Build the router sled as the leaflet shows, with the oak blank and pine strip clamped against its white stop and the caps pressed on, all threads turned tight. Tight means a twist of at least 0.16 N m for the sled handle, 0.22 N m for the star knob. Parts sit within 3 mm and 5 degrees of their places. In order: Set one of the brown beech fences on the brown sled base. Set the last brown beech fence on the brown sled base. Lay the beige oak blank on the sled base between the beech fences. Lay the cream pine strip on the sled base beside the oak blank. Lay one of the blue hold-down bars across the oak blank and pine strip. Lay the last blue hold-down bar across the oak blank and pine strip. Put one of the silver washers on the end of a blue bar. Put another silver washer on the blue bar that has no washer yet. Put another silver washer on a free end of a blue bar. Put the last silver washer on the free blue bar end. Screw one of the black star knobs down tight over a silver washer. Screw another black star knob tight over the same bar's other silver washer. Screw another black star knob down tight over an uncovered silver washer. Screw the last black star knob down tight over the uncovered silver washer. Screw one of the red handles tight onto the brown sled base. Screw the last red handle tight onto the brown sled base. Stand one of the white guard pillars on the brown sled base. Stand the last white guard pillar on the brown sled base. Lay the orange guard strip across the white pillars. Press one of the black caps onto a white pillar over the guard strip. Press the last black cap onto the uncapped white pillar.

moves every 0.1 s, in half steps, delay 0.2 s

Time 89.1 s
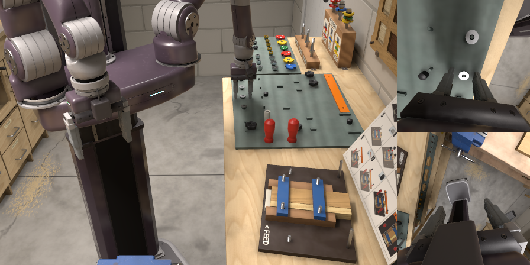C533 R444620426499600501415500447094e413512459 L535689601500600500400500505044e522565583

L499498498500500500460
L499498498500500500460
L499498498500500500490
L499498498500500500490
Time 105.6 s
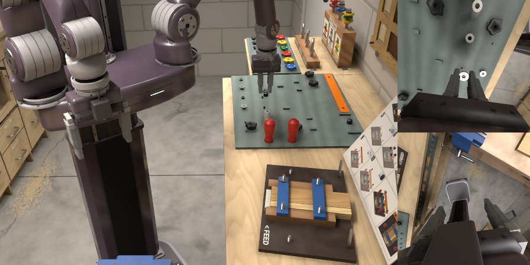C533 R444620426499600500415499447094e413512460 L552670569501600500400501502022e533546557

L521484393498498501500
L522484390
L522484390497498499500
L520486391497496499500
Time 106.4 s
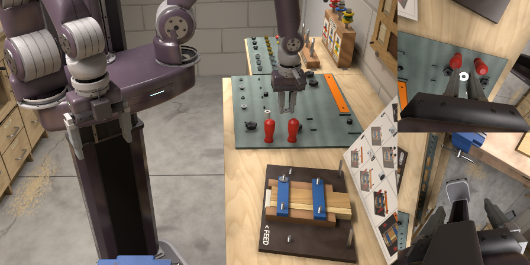C533 R445621426499600501415499447094e413512460 L562665523500600501400500498022e540541523

L517508390497498499500
L516510391497498499500
L515510389497498499500
L515510389497498499500
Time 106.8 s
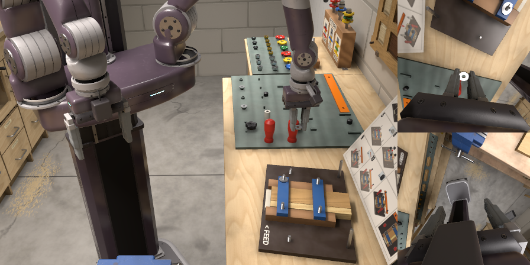C533 R445621426499600501415499447094e413512460 L566667500500600501400500497022e540544506

L514512392498498501500
Re500502500 L512512393498498501500e502530433
L510514398497498499500
L508518416497498499500
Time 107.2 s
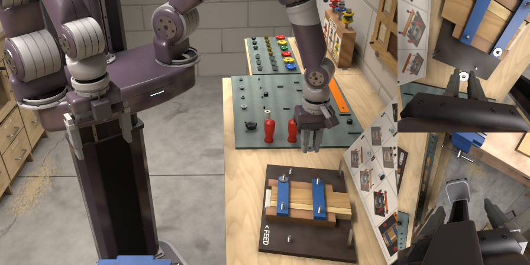C533 R445621425499600501415499447094e413512460 L569669476499600502400499495022e540550491

L506522440
L503520464
L501514486
L500506496
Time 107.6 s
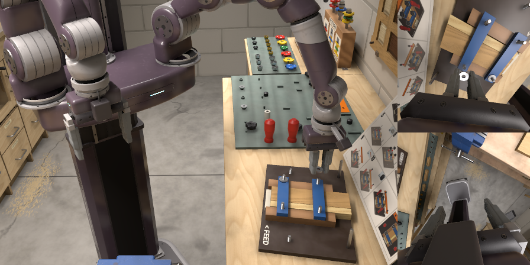C533 R445621425499600501415499447094e412512460 L571674462499600501400499494022e540557483

hold
hold
L498498501
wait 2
L497498504
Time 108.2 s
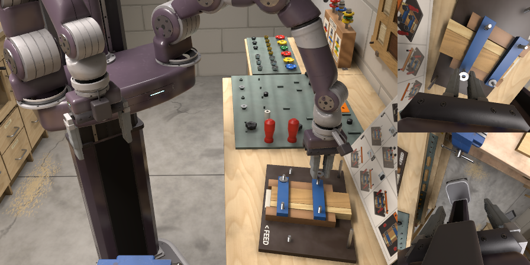C533 R445621425499600501415500447094e413512460 L571675462499600500400499494022e540558483

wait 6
L496498502
L496500500
L497504499
L496506497
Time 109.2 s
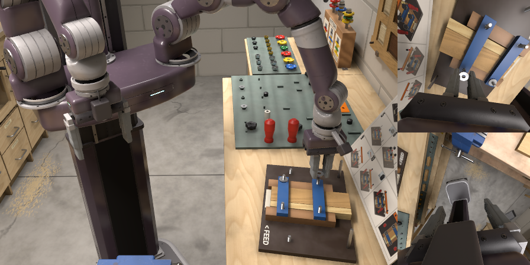C533 R445621426499600501415499447094e413512460 L571675462499600500400499494022e540558483

L497510499
L497512499
L496512502
L496508502
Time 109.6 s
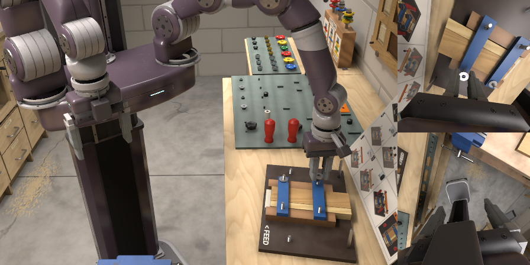C533 R445621425499600501415500447094e413512460 L570678462499600500400499494022e541561482

hold
hold
L498498501
hold
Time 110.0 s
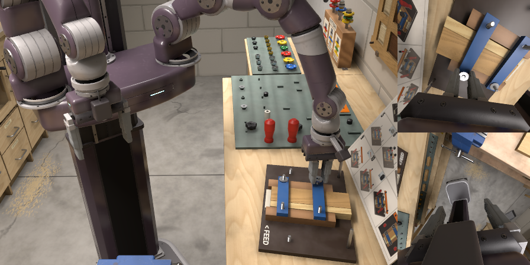C533 R445621426499600501415499447094e413512460 L570679462499600500400499494022e541562482

Re496510505
L498504501
L496508502
L498506501
L497506499
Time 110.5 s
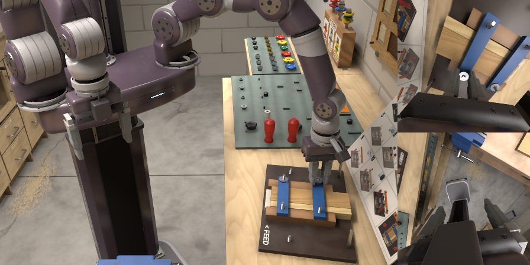C533 R445620426499600501415500447094e412514461 L570680462499600500400499494022e541563482

L497504499
L498500501
hold
hold
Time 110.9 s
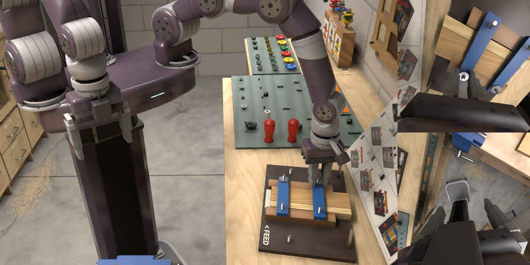C533 R445621425499600501415499447094e412514461 L570682462499600500400499494022e541564482

L498498501500500500514
hold
hold
hold
hold
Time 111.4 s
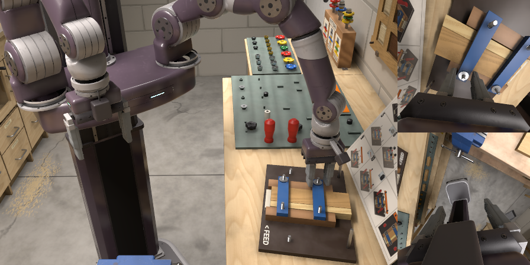C533 R445621425499600501415499447094e412514461 L570682462499600501400499494036e541564482

hold
L498490501
L496478502
L497464506
L495454516500500500507
L492454536
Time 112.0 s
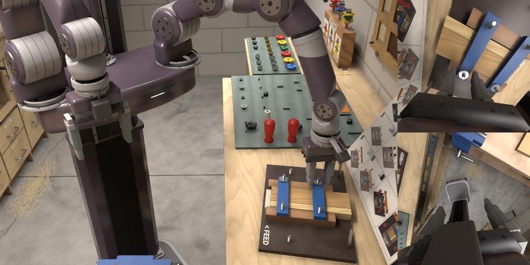C533 R445621425499600501415499447094e412514461 L570679462499600500400499494036e541560483

L491462558
L488472582502502499500
L486480599
L483484607500502500500
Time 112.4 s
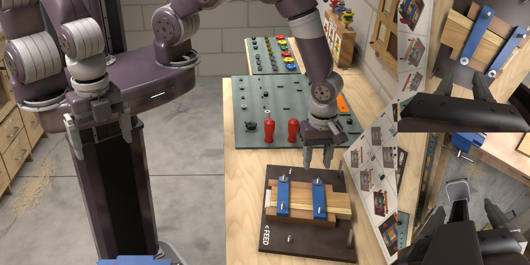C533 R444621425499600501415500447094e412514461 L569670471500600500400500495043e539551490

L483484610500502500500
L481484611
L480486609502502499500
L480488609
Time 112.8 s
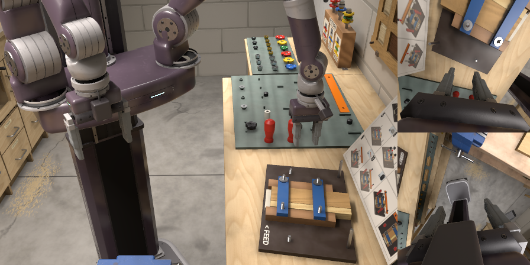C533 R445621426499600501415500447094e412514461 L566666494500600499400500496043e540544505

L478490610503502501500
L478492610503504501500
L477496608
L475500609
